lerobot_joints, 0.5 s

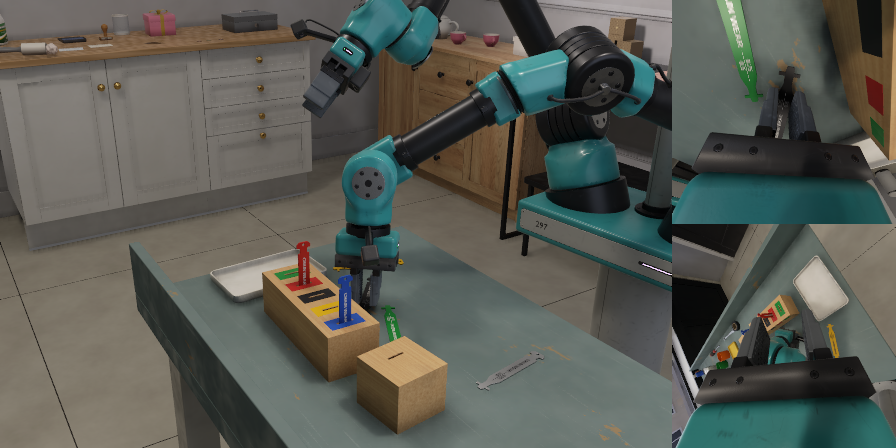R joints -10 26 104 -79 21 -67, 744 -205 298, 73 1 -69, -45 -74 -49, 42. L joints -24 67 64 -33 57 -95, 778 -27 22, 12 12 -99, 67 -74 0, 17. Camera 1417 755 571, -55 -74 -39, -80 60 -1
{"right_j1.pos": -10.4, "right_j2.pos": 25.6, "right_j3.pos": 104.1, "right_j4.pos": -78.7, "right_j5.pos": 20.9, "right_j6.pos": -67.4, "right_grip.pos": 44, "left_j1.pos": -23.8, "left_j2.pos": 67.2, "left_j3.pos": 64.4, "left_j4.pos": -33.0, "left_j5.pos": 57.4, "left_j6.pos": -95.3, "left_grip.pos": 18}

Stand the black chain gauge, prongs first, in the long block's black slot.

{"right_j1.pos": -14.3, "right_j2.pos": 25.8, "right_j3.pos": 107.0, "right_j4.pos": -77.8, "right_j5.pos": 21.3, "right_j6.pos": -68.1, "right_grip.pos": 44, "left_j1.pos": -20.8, "left_j2.pos": 60.2, "left_j3.pos": 62.4, "left_j4.pos": -10.8, "left_j5.pos": 65.5, "left_j6.pos": -93.3, "left_grip.pos": 0}
